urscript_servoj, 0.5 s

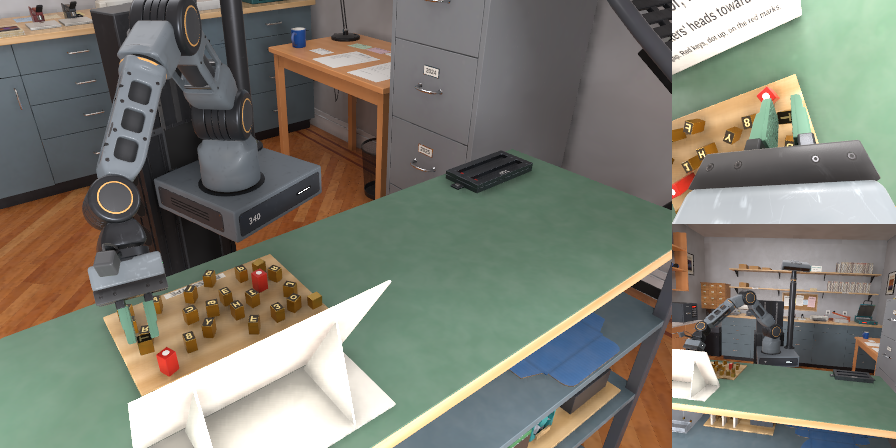R joints 60 36 94 53 25 103, 407 -484 928, 55 -29 -78, -47 -88 0, 19. Torso joints 469. Base. Camera 975 -764 1442, -53 67 -51, 79 61 -2
servoj([1.0544, 0.6272, 1.6482, 0.9285, 0.4328, 1.8026])
rq_move(204)
set_torso([0.469])
set_base([0.000, 0.000, 0.0000])

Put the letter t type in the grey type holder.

servoj([0.9102, 0.3706, 1.9472, 1.0240, 0.4571, 1.6354])
rq_move(254)
set_base([0.000, 0.000, -0.0003])
